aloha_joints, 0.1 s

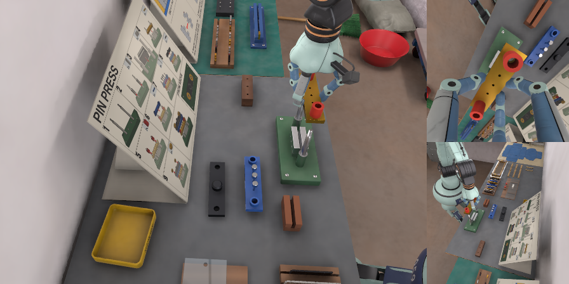R joints 22 4 101 2 66 -43, 385 -158 187, -3 -3 -100, 93 36 -4, 33, tips 0 -32 147, 15 15 144, -15 15 144. Torso joints 155. Base. Camera 356 408 689, 25 -58 -78, -92 -39 0
[0.383, 0.069, 1.769, 0.041, 1.145, -0.758, 0.23, 0.000, -0.032, 0.147, 0.015, 0.015, 0.144, -0.015, 0.015, 0.144, 0.155, 0.000, 0.000, 0.000]

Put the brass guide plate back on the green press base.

[0.378, 0.074, 1.800, 0.041, 1.116, -0.755, 0.13, 0.000, -0.014, 0.141, 0.008, 0.004, 0.139, -0.008, 0.004, 0.139, 0.155, 0.000, 0.000, 0.000]
